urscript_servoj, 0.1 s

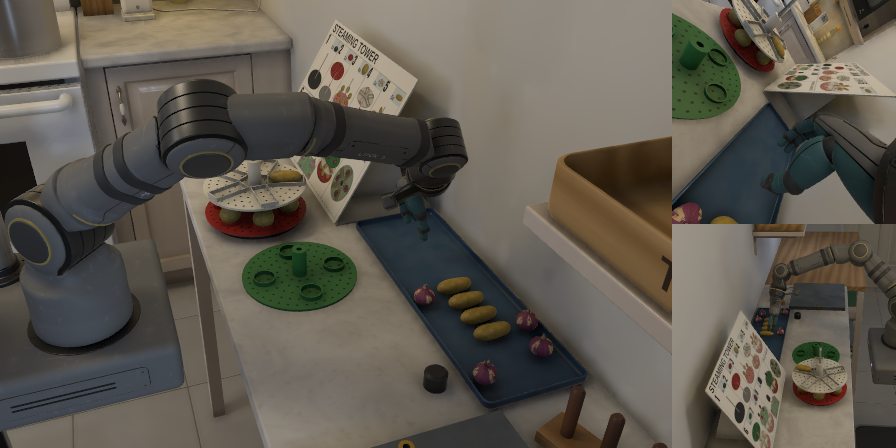R joints 43 49 49 76 4 59 -101, 568 -1 97, 21 -1 -98, 7 100 1, 41, tips 13 12 104, 18 66 106, 3 66 105. Torso joints 524. Base. Camera 145 -779 639, 29 80 -53, 94 -34 1
servoj([0.7540, 0.8605, 0.8579, 1.3311, 0.0648, 1.0223, -1.7562])
rq_move(124)
set_thumb([0.013, 0.012, 0.104])
set_index([0.018, 0.066, 0.106])
set_middle([0.003, 0.066, 0.105])
set_torso([0.524])
set_base([0.000, 0.000, 0.0000])

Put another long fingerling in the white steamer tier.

servoj([0.6875, 1.0572, 0.7970, 1.0237, 0.0042, 1.1780, -1.8520])
set_thumb([0.013, 0.011, 0.104])
set_base([0.000, 0.000, -0.0004])
